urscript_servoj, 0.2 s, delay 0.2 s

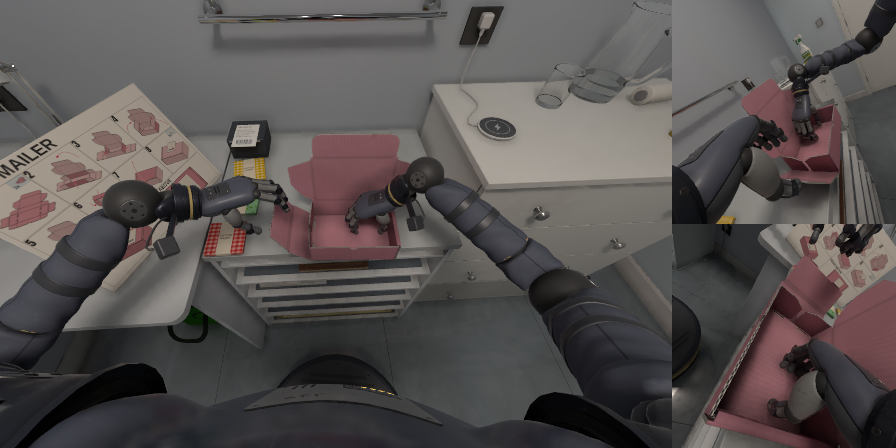R joints 43 28 -51 95 -111 76 140, 495 -59 800, 4 -7 -100, 5 100 -6, 50, tips 15 14 124, 21 79 125, 4 80 125, -13 79 122, -28 82 109. L joints 3 53 -6 129 86 -52 -21, 422 162 934, 17 -42 -89, -52 73 -45, 60, tips 15 -9 124, 21 -85 126, 4 -84 125, -12 -85 121, -28 -87 109. Torso joints 655. Base. Camera 121 5 1355, 57 3 -82, 6 -100 0
servoj([0.7494, 0.4924, -0.8855, 1.6613, -1.9297, 1.3180, 2.4396]) # right
rq_move(121) # right
set_thumb([0.015, 0.014, 0.124]) # right
set_index([0.021, 0.079, 0.125]) # right
set_middle([0.004, 0.080, 0.125]) # right
set_ring([-0.013, 0.079, 0.122]) # right
set_little([-0.028, 0.082, 0.109]) # right
servoj([0.0607, 0.9303, -0.1056, 2.2569, 1.4954, -0.9143, -0.3733]) # left
rq_move(95) # left
set_thumb([0.015, -0.009, 0.124]) # left
set_index([0.021, -0.085, 0.126]) # left
set_middle([0.004, -0.084, 0.125]) # left
set_ring([-0.012, -0.085, 0.121]) # left
set_little([-0.028, -0.087, 0.109]) # left
set_torso([0.655])
set_base([0.000, 0.000, 0.0000])

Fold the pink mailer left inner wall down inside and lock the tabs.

servoj([0.7479, 0.4924, -0.8966, 1.6517, -1.9421, 1.3241, 2.4370]) # right
rq_move(127) # right
set_thumb([0.016, 0.014, 0.124]) # right
set_index([0.021, 0.075, 0.126]) # right
set_ring([-0.013, 0.079, 0.121]) # right
set_little([-0.027, 0.082, 0.109]) # right
servoj([-0.0577, 0.9114, 0.0583, 2.2501, 1.4040, -1.0213, -0.3013]) # left
set_little([-0.028, -0.086, 0.109]) # left
set_base([0.000, 0.000, -0.0002])
